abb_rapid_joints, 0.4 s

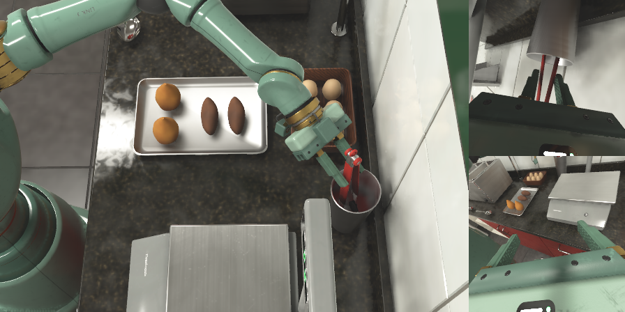R joints 64 43 -30 134 -111 84 -19, 387 -62 283, 18 85 -50, 97 -24 -6, 110. L joints -54 112 46 71 -58 17 152, 665 554 197, 88 -5 -46, 6 100 0, 30. Torso joints 310. Camera 869 121 1234, -33 27 -90, 70 71 -4
T_ROB_R: MoveAbsJ [63.6,43.1,-30.1,134.2,-111.3,84.5,-19.1], vmax, fine, tool0;
T_ROB_R: g_MoveTo 110.0;
T_ROB_L: MoveAbsJ [-54.0,111.8,45.7,71.3,-57.7,17.3,152.5], vmax, fine, tool0;
T_ROB_L: g_MoveTo 30.0;
Set_torso [310.1];

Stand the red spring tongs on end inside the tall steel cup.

T_ROB_R: MoveAbsJ [63.4,43.0,-29.9,134.4,-111.5,84.6,-19.1], vmax, fine, tool0;
T_ROB_L: MoveAbsJ [-43.3,110.4,33.8,76.1,-54.3,15.3,152.1], vmax, fine, tool0;
T_ROB_L: g_MoveTo 73.6;
Set_torso [311.1];
